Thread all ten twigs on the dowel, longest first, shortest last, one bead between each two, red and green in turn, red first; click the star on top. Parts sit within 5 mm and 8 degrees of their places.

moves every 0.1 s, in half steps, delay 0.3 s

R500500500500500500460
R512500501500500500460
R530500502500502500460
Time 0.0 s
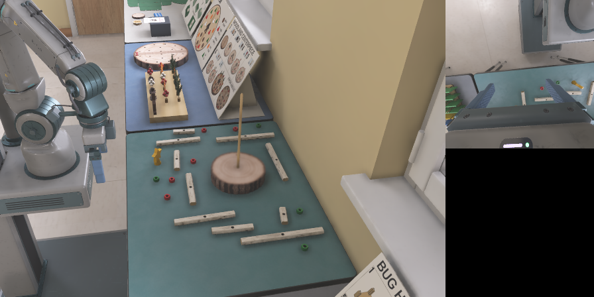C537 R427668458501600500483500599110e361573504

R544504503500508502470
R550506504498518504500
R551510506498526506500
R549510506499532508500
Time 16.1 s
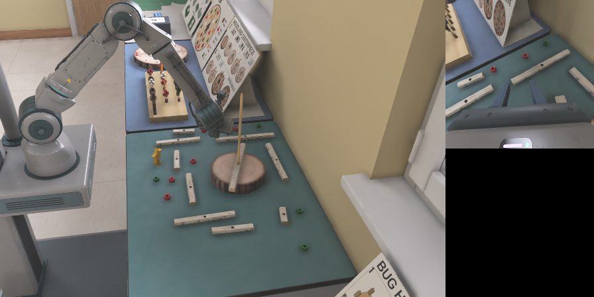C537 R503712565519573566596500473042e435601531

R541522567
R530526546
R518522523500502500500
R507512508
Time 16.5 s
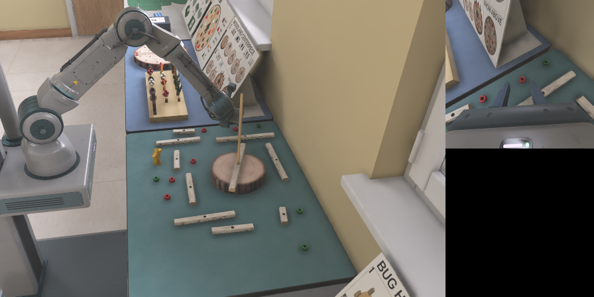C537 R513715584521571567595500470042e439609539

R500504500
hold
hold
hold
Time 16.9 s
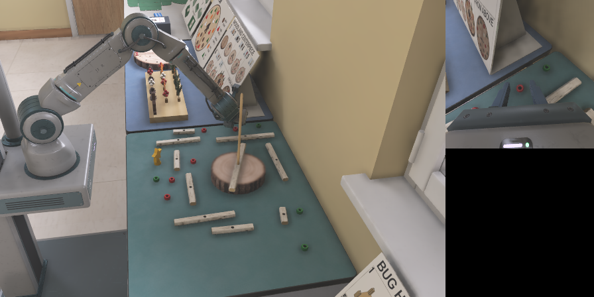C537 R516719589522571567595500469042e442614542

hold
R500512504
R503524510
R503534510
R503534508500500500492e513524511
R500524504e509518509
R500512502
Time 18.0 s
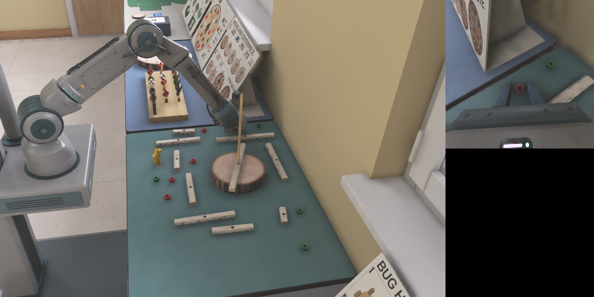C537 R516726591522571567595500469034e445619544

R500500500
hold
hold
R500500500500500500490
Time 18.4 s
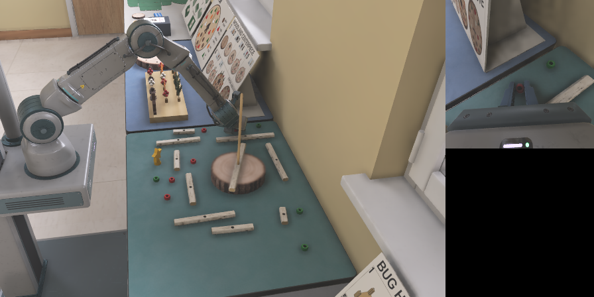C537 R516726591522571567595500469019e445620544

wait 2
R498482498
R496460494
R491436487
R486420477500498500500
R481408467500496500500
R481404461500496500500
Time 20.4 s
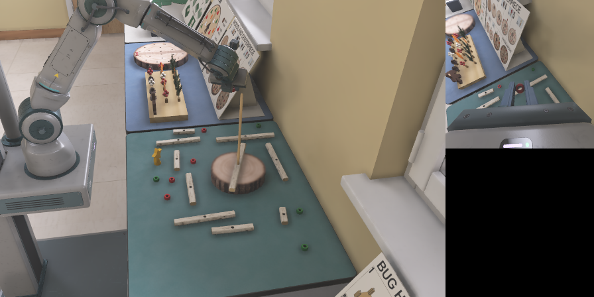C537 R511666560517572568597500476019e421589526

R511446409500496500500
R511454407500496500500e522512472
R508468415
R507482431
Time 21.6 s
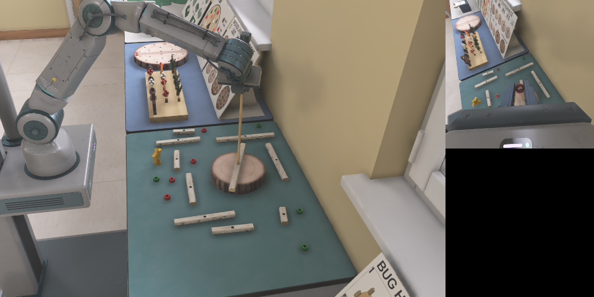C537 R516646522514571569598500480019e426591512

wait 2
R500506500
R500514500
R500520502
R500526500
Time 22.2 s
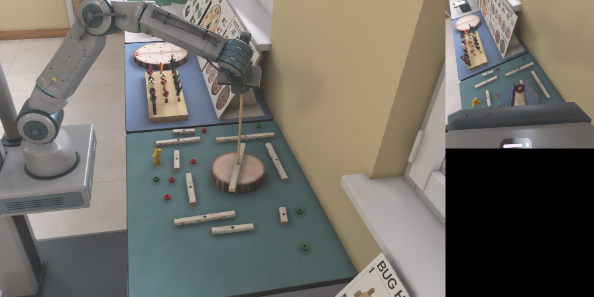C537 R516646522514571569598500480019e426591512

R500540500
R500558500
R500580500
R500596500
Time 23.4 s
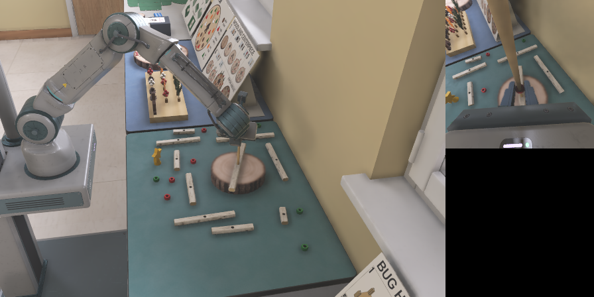C537 R516692522514571569598500481019e439603513

R500548500e520526496
R500528498500500500514e512516499
R500512500
hold
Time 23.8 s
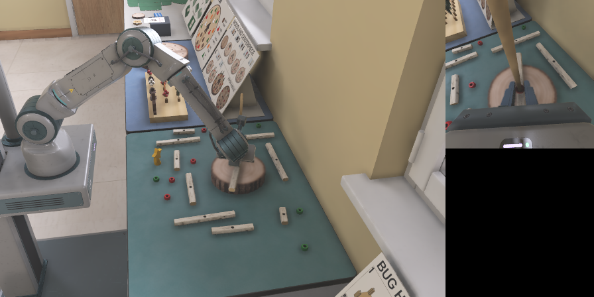C537 R516710522514571569598500481018e447612512

hold
hold
hold
R489492487500502500510
R478484474498506500500
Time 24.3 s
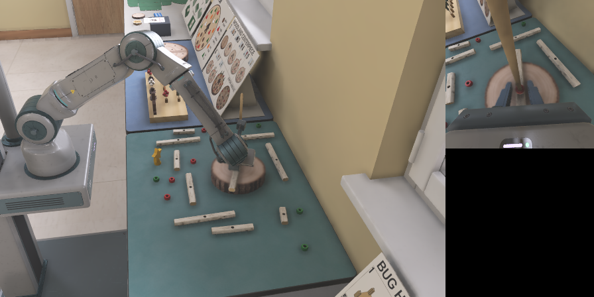C537 R516713522514571569598500481032e448614511

R466480473496512500500
R459482485492520503500
R452480506488526505500
R448478524484530505500
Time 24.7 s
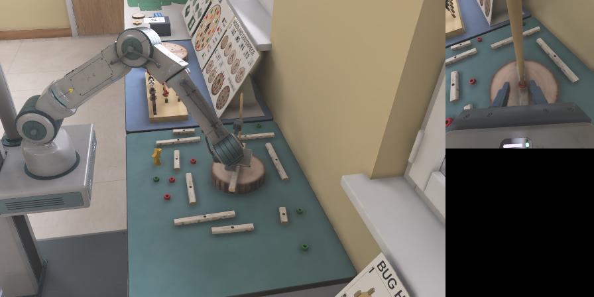C537 R513710519516571568597500478042e447612511

R457478541483534507500
R470482552483534509500
R483486563483534509500
R491490567485534509500
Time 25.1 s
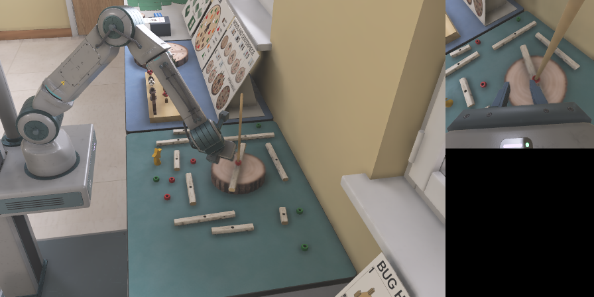C537 R503706521526578557591500459042e436599515

R499492570487534509500
R507496572489536511500
R512502575493536509500
R514508575494538506500
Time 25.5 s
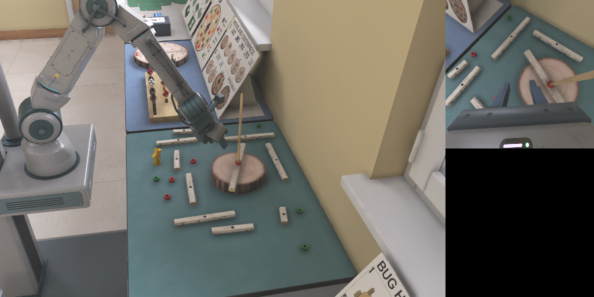C537 R500703534533585541578500437042e423590526

R516514573496538504500
R518518573496538502500
R521524571498540502500
R521530567498538502500
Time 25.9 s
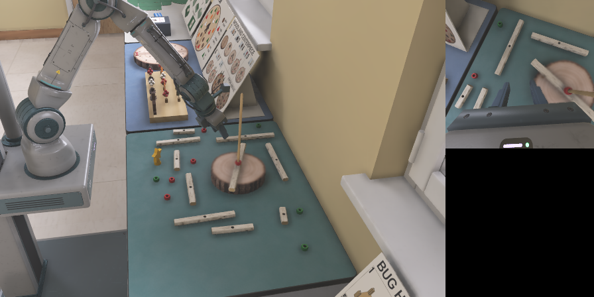C537 R502704550537589527558500419042e417591539

R518536557498536504500
R518540547498532504500
R515544533498524504500
R512542521500514502500
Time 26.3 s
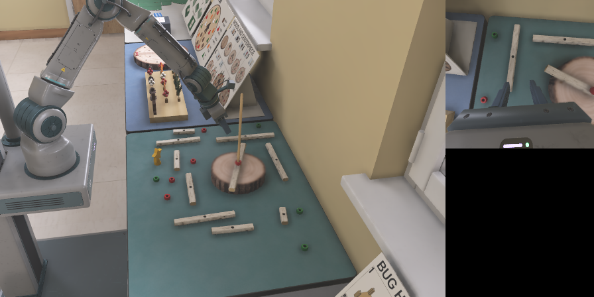C537 R506710564541590515534500406042e416598556

R509530511500506502500
R504514504
hold
hold
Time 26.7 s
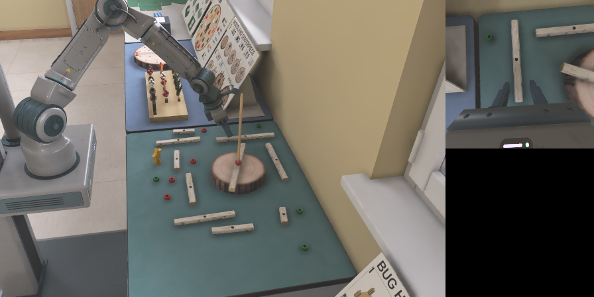C537 R509718571540591508519500402042e416609569

R500500500
hold
hold
R504512504
R506524506500502500500
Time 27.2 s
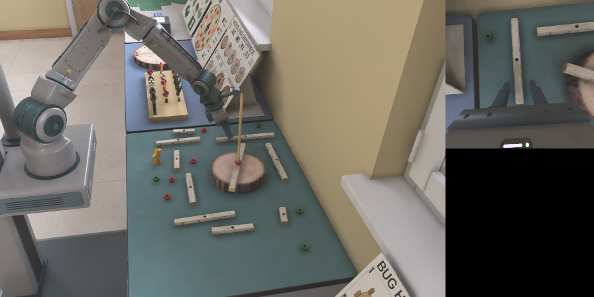C537 R510720571540591508519500402042e417611570

R507532508e511526513
R504532506500502500493
R502524502
R502512500
hold
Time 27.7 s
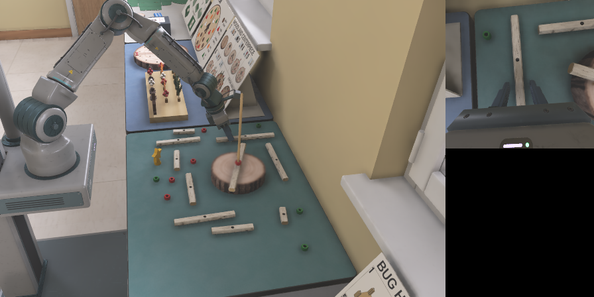C537 R511724572540592507518500402042e419614572

hold
R500500500500500500477
hold
hold
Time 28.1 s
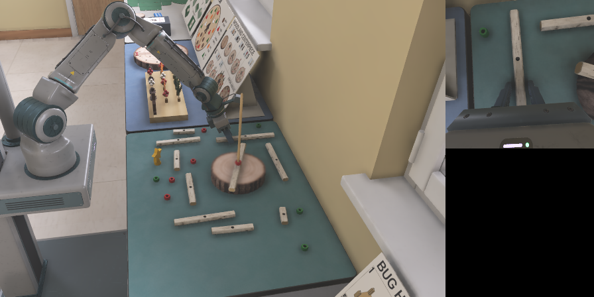C537 R511727573540592507518500402035e420617572

hold
hold
R500500500500500500490
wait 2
R500482498
R498462494500498500500
R493436484500488498500
R490422475500478498500
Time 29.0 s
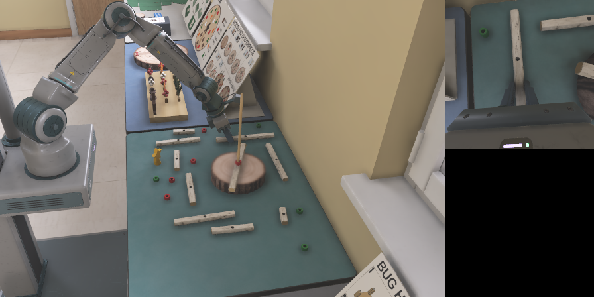C537 R511727573540591507518500402020e420617573

R485410463502472498500
R481410455502466498500
R480412447502464498500
R480414443502464498500
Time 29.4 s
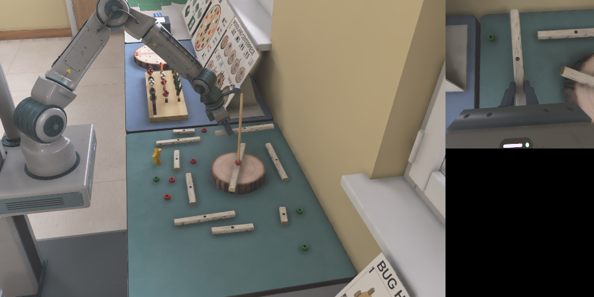C537 R510715570540591510526499403020e417608567

R483418437502464498500
R485420433502464498500
R489422431502464498500
R491422431500464500500
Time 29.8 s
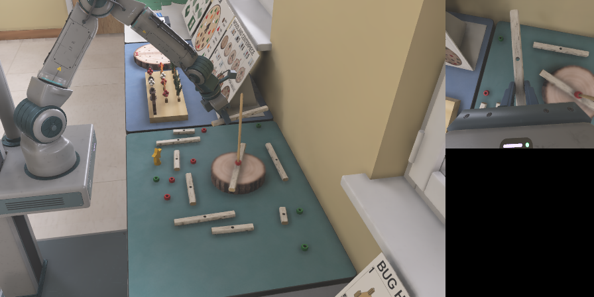C537 R506697559538590521549500413020e412592550

R495424428500464502500
R501426428498464502500
R506426425498464502500e516498471
R508428425498464502500
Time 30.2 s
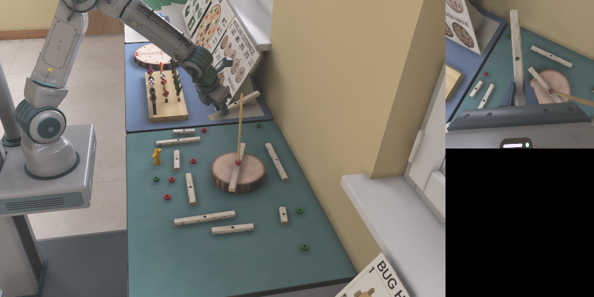C537 R503680545532589531571499429020e408584535

R514430427496462502500
R520430424496464502500
R524432426498466502500
R527438430498468502500
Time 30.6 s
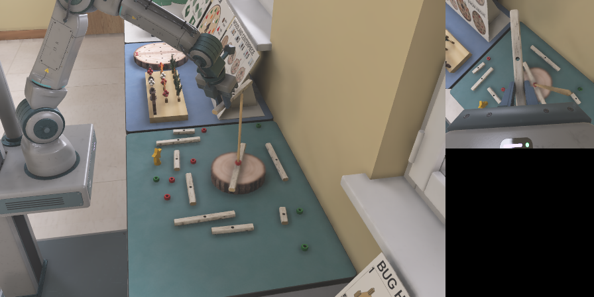C537 R504664529522590537587500451020e410583528

R527450438500476500500
R526466452500486500500
R520488470
R513504487
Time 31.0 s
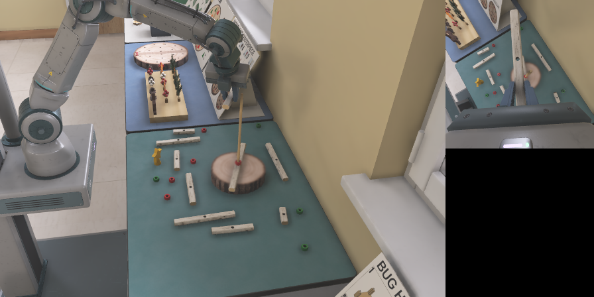C537 R509649514510591539597500475020e420588521

R506510498
R502508500
hold
hold
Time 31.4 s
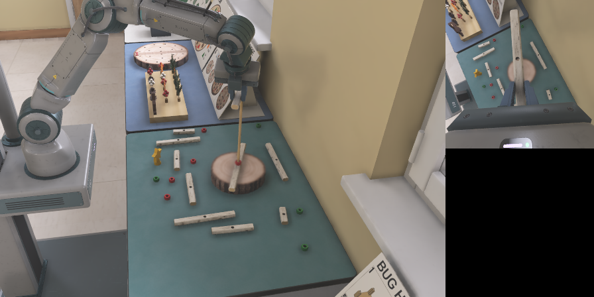C537 R513646507508591540598500481020e427592517

hold
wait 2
R500506500
R500514502
R500520502
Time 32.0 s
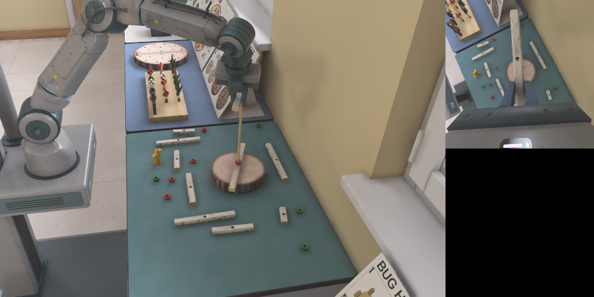C537 R513647507508591540598500481020e427592517

R500522500
R500538500
R500556500
R500578500
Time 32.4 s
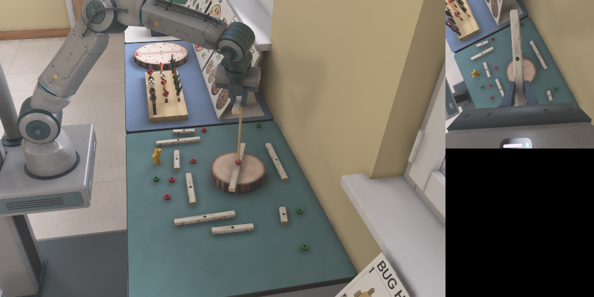C537 R513650507508591540598500481020e427592517

R500592500
R500600500e525522512
R500602500
R500604500
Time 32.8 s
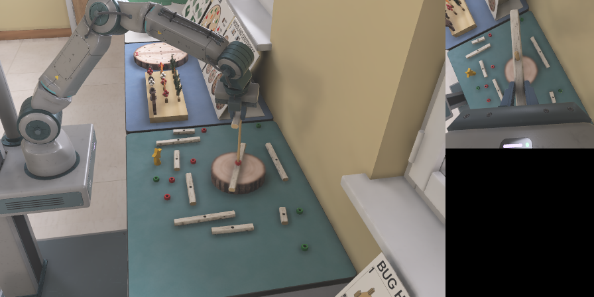C537 R513664507508591540598500481020e429593518

R500604500
R500602500
R500600500
R500586500
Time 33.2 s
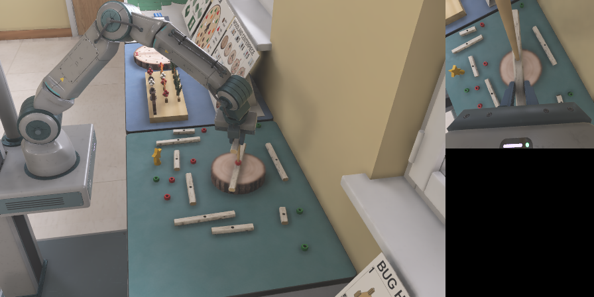C537 R513685507508591540598500481020e434599520

R500570500
R498544500
R500526500500500500512
R500510500
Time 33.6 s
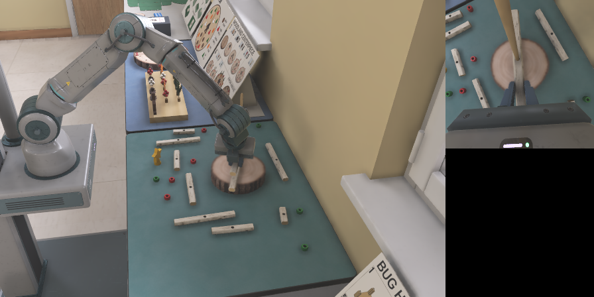C537 R513705507508591540598500480020e441606519

hold
hold
hold
hold
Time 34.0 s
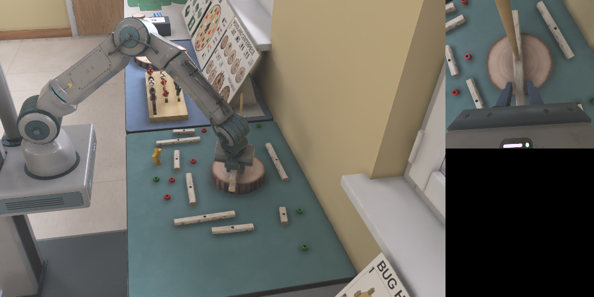C537 R513710507508591540598500480032e444608519

R491490491502498500510
R483480483502494500500e492490495
R475474484502484500500e489486493
R469474494504476500500e489486491
R464474499506470500500
R460476501508466499500
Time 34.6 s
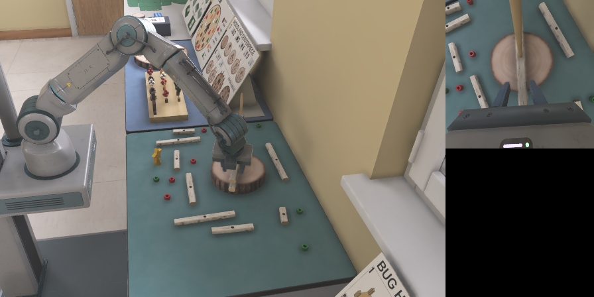C537 R511708504507591541599500484042e443607518

R456478505508462501500
R456478507508462501500
R455480509508462503500
R454482507508462503500
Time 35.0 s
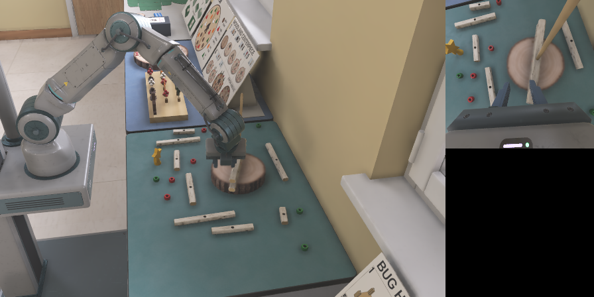C537 R503702504498589545600499506042e440604516

R454486507508462503500
R454488507508462503500
R454490507508460505500
R452492508506462506500
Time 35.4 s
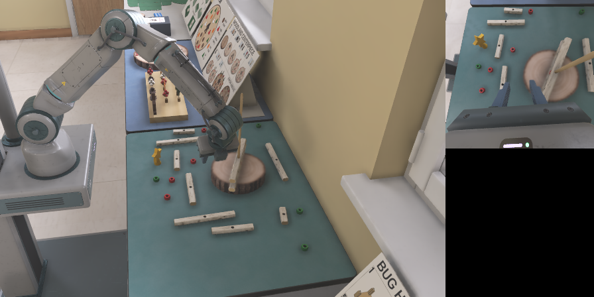C537 R493698506483586547594500534042e438601514

R453496510506462506500
R453498510506462506500
R454502507506462506500
R452506508504462506500
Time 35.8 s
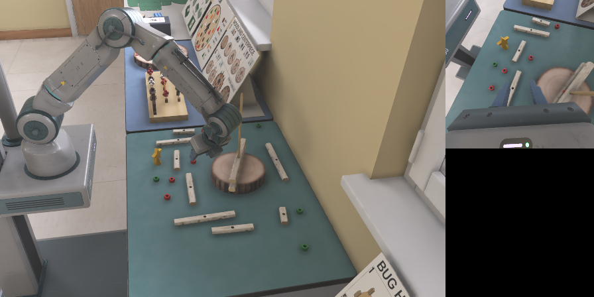C537 R484697508468583545581500559042e436600514

R454508507504462506500
R456512507504460506500
R456516507502460506500e500502524
R458518505502462506500
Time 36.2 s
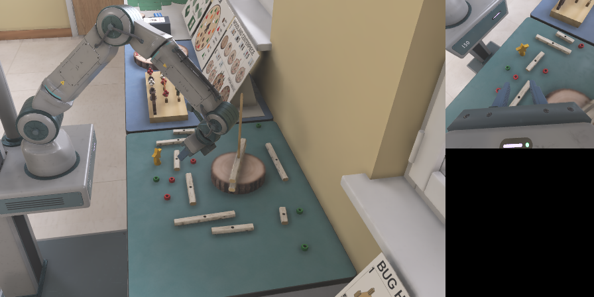C537 R474697509453580537561500579042e435599515

R458520505502462506500
R462524505500462506500
R462528507500462506500
R464530507500462506500
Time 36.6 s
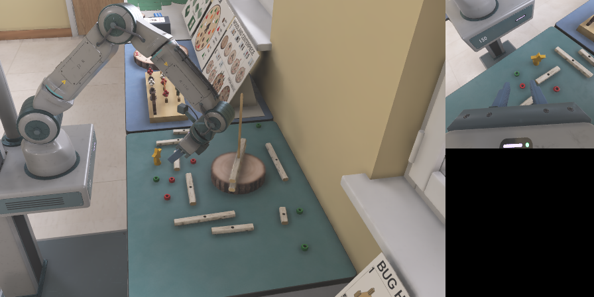C537 R464701511441577524537499593042e435599519

R468530504500460506500
R470532506500462506500
R474534506500464506500
R476534504498468506500
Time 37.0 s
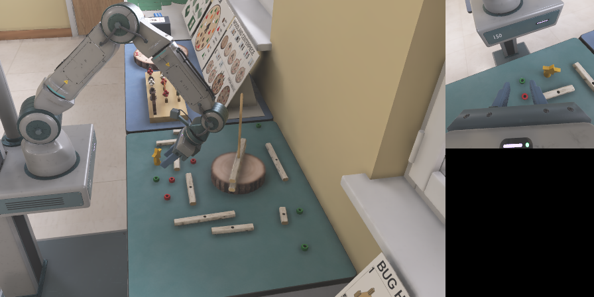C537 R457707512434575506509500600042e435600523

R480534504498476504500
R484534501500484502500
R490526499500492502500
R496514500
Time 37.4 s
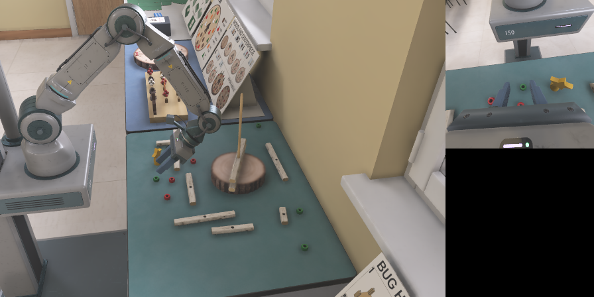C537 R451714513431571489484500599042e437603529

hold
R500502500
hold
R500500500
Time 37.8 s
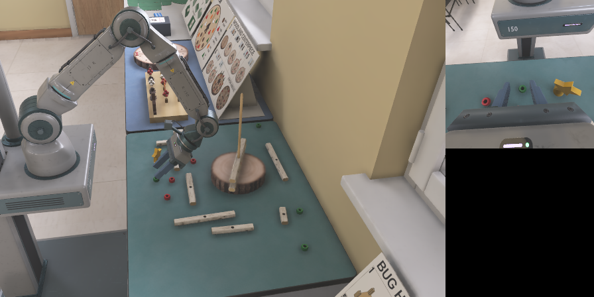C537 R449719513431571485479500598042e439606531

hold
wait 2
R496512502
R492524505
R490534505
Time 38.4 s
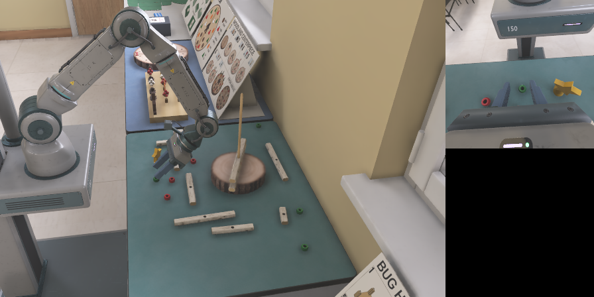C537 R449719513431571485479500598042e439606531

R492534503500500500492
R496524500
R498512500
hold
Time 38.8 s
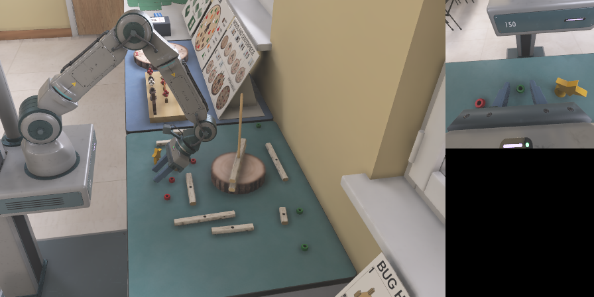C537 R448724514431571485479500598042e441608532

hold
R500500500500500500479
hold
hold
